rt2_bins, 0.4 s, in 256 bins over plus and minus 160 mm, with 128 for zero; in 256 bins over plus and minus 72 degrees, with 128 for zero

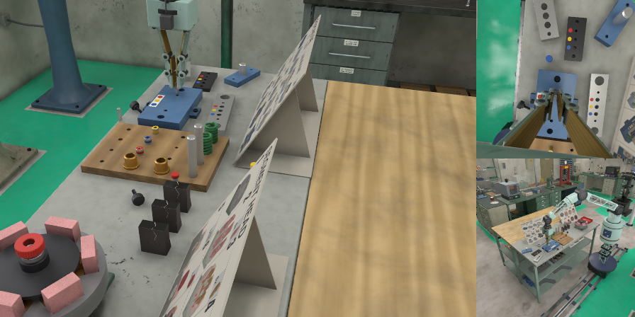R 949 -391 931, 0 0 -100, 1 -100 0, 8. Base. Camera -253 -853 1515, 81 18 -56, 23 -97 2

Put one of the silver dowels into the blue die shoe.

0 128 128 115 128 128 128 255 128 128 128
